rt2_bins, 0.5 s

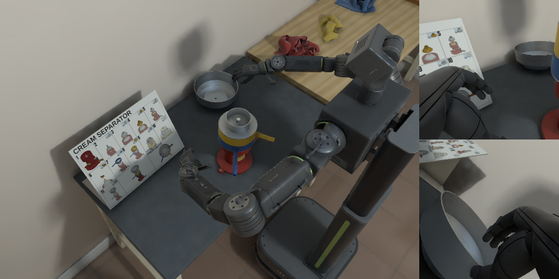R 644 -110 896, 46 33 -83, 46 71 54, 34, tips 13 16 105, 18 63 106, 4 63 106, -10 63 102, -23 65 92. L 443 360 941, 4 -60 -80, -97 17 -17, 64, tips 13 -1 104, 19 -78 105, 5 -78 105, -8 -34 56, -18 -32 50. Base. Camera -141 894 2117, 42 -43 -80, -72 -70 0

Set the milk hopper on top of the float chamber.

0 130 132 97 129 127 128 148 128 128 128 128 128 128 128 128 128 128 128 128 128 128 128 128 128 128 128 128 128 52 128 128 128 128 128 128 128 128 128 128 128 128 128 128 128 128 128 128
